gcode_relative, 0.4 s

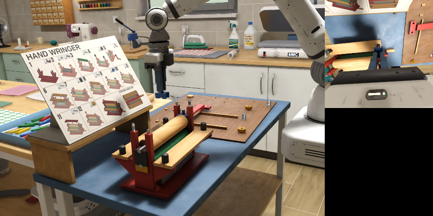R 524 332 238, 1 -1 -100, 7 -100 1, 8. Base. Camera -148 1259 528, 56 -77 -30, -82 -57 -6

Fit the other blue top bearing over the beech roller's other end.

G91 G1 X-41.2 Y100.9 Z22.1 A0.0 B0.0 C0.0 S0.3
